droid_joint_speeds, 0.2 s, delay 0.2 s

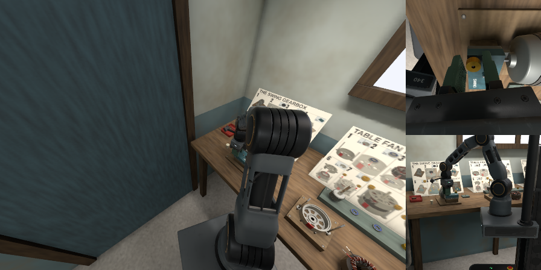R joints 27 17 114 0 49 -57, 421 -182 89, 0 0 -100, 50 -86 0, 29. Torso joints 396. Base. Camera 19 141 650, 70 -22 -68, -30 -95 0

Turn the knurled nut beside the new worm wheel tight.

[0.01, 0.01, -0.01, 0.02, 0.01, -2.07, 0.69, 0.000, 0.000, 0.000, 0.00]
